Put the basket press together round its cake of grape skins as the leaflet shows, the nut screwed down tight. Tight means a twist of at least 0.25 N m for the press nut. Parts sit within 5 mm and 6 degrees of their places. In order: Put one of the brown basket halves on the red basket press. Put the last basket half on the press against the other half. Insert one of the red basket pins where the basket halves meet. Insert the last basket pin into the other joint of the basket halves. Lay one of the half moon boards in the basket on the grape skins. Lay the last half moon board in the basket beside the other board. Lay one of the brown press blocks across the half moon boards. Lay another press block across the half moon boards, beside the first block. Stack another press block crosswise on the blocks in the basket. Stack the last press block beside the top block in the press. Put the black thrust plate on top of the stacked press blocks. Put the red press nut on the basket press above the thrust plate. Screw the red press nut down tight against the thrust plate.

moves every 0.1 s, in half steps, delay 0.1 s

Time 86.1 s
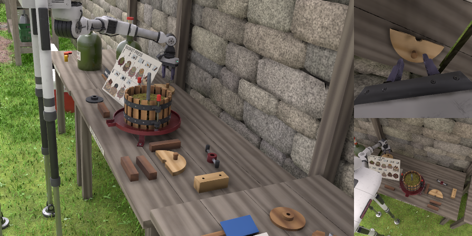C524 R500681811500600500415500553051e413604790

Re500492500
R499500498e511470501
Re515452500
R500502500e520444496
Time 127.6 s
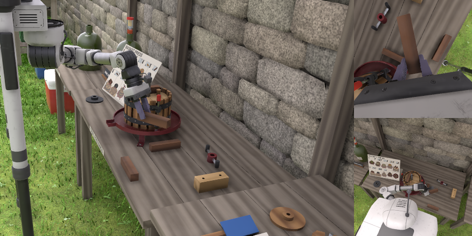C524 R479655603538590480454500411031e390618673

R499456551500462500500
R497458551502462499500
R496458554502462499500
R495460558500462500500
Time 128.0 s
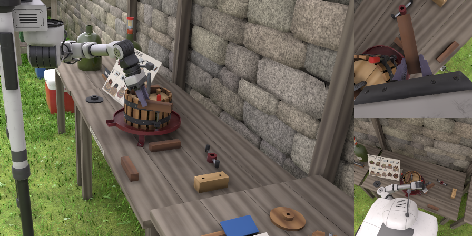C524 R478644615542590494484501401031e385612674

R494464562500462500500
R493468567500462500500e475486501
R493474573502460499500e475490499
R491484580502460499500
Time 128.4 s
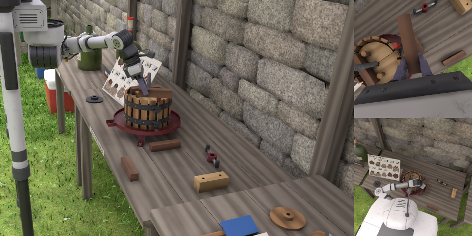C524 R477638629542590506513501401031e379609674

R489500587500462500500
R490518589500466500500
R494530575500472500500
R497534557500480500500
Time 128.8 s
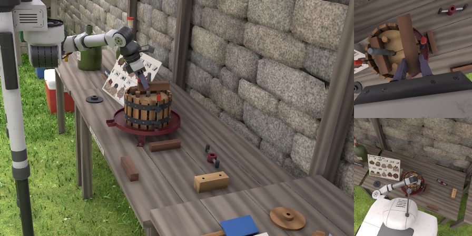C524 R475640647539591516537501407031e372610673

R499526536502490499500
R498516520
hold
R501502502
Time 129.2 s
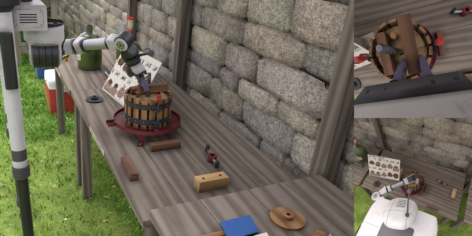C524 R475644652539590519541501409031e369612672

hold
hold
hold
R498512501498500501500
R495526504496500501500
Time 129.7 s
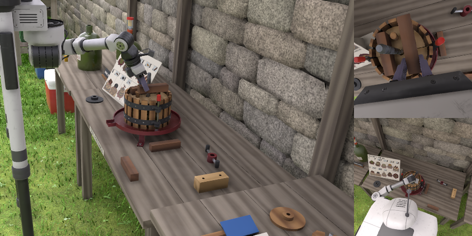C524 R475645652539590518541501409031e369612672

R495532506
R497530503
R498524501500500500500
R500520500
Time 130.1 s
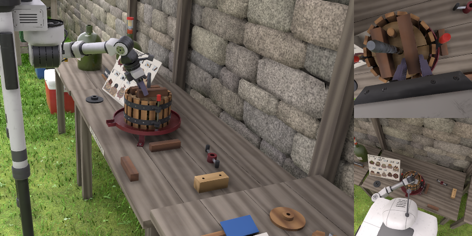C524 R474651653538591517541500409031e367616671

R500514500
R500508500
hold
hold
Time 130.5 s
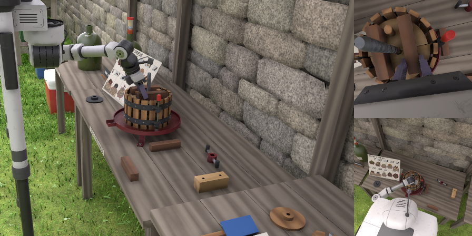C524 R474654653539591517541500409031e366617670

R500502500499500502510
R500502500499500502509
hold
hold
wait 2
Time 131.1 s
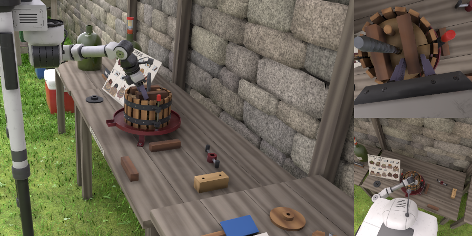C524 R474654653538591517541500409040e367617670

hold
hold
R491482497
R483464493
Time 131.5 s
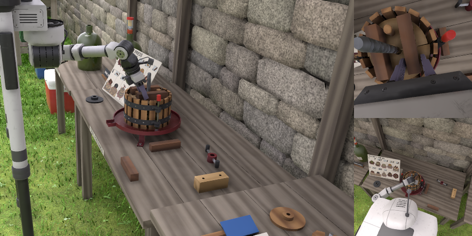C524 R473653653538591517541500409040e366616670

R479452486
R480452475
R488466447501500502500
R497488421501500504500
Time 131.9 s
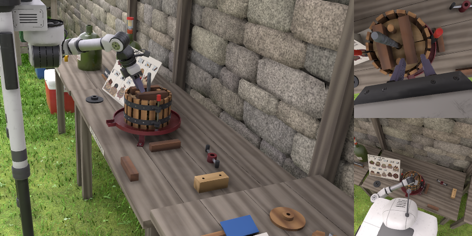C524 R469644647537591517541500409040e367611672

R510518409501500504500
R519542411499500504505
R526564421498500501500e575538500
R531576432497502497506
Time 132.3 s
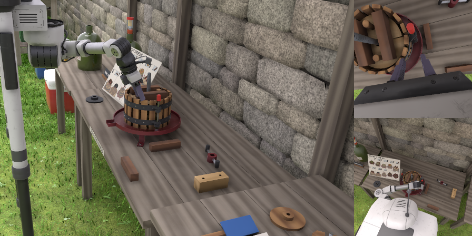C524 R473651628535592517541501409045e382614673

R533584444498502494500
R534588454500500494500
R533592465
R531590472
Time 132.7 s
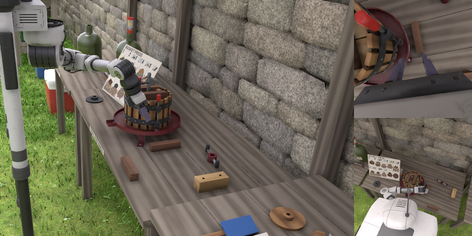C524 R480670618538591517541500409046e392625670

R523574480
R517556486
R510536493
R507522496
